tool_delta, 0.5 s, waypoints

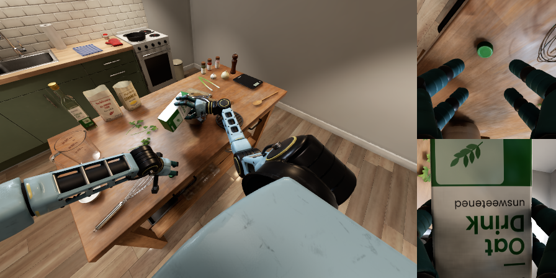R -142 444 570, -99 8 10, -9 -98 -16, 83, tips 19 -54 131, 19 46 132, -19 45 132, -19 -58 133. L -181 551 280, 0 94 35, -100 0 -1, 46, tips 18 31 131, 19 -31 131, -19 -29 131, -19 29 131. Camera 633, 0 77 64, 100 0 0

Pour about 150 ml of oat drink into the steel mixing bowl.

R499508499487500527485t500513501i499483500m499485500r500514503 L525500418500501500499t500499500i500500500m500499500r500501500
